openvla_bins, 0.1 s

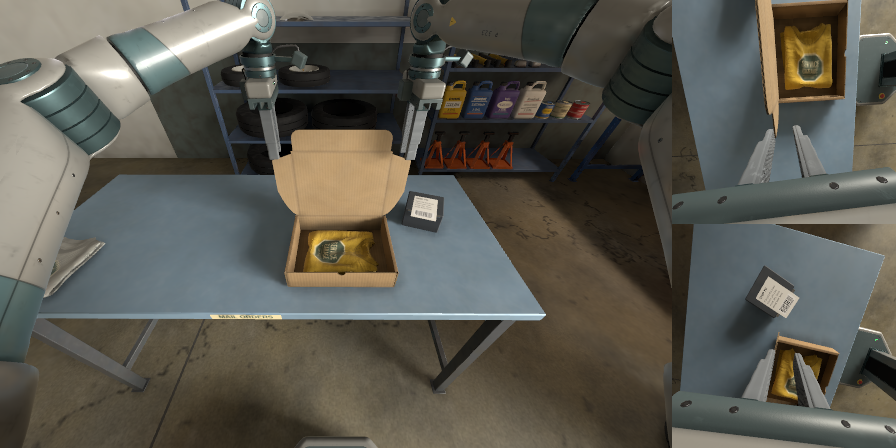R 182 -185 621, 0 74 67, 9 67 -74, 31. L -155 -186 622, 0 74 67, 8 67 -74, 31. Base. Head 0 42. Camera 576, 0 -74 -67

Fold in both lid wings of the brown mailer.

128 127 130 128 130 130 62 128 126 130 127 131 130 62 128 128 128 128 128
